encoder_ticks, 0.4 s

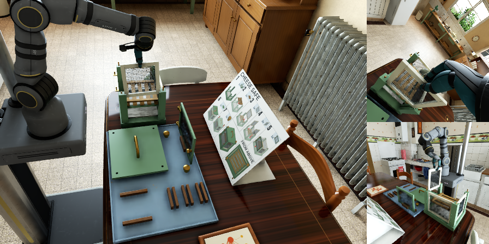R joints 24 6 30 106 37 69 -99, 406 136 329, 2 0 -100, -2 100 0, 4, tips 13 32 105, 17 49 106, 4 48 105. Torso joints 576. Base. Camera 311 -773 889, 23 69 -69, 97 -24 8
2318,2112,2388,3251,2466,2837,921,4,13,32,105,17,49,106,4,48,105,576,0,0,2048

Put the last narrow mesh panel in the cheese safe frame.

2298,2225,2385,3284,2438,2735,887,0,12,42,102,17,44,104,4,44,103,576,0,0,2048
